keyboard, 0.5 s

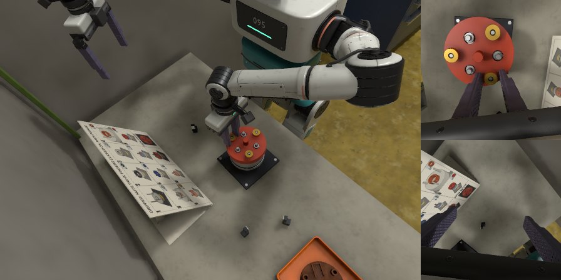R -381 504 606, 0 100 0, 23 0 97, 128. L -50 718 417, 0 100 0, -65 0 -76, 33. Base. Camera 866, -14 86 49, 99 16 0

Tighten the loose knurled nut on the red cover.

L> x32
